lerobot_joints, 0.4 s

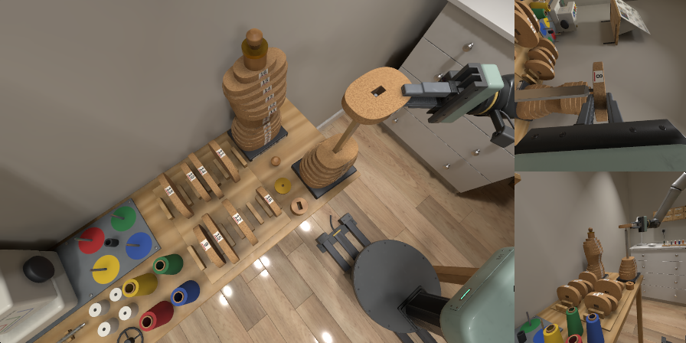R joints 13 20 -2 126 -69 -77 122, 564 73 392, 63 78 0, 0 0 100, 19. Torso joints 541. Base. Camera 505 450 756, 28 -19 -94, -61 -79 -2
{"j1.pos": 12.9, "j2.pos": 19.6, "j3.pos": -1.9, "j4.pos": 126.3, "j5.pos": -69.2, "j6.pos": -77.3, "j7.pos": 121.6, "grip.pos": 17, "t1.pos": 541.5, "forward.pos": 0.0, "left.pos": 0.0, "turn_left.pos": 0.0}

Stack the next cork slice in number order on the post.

{"j1.pos": 13.3, "j2.pos": 27.1, "j3.pos": -1.5, "j4.pos": 127.4, "j5.pos": -67.4, "j6.pos": -80.4, "j7.pos": 113.4, "grip.pos": 0, "t1.pos": 541.5, "forward.pos": 0.1, "left.pos": 0.0, "turn_left.pos": 0.0}
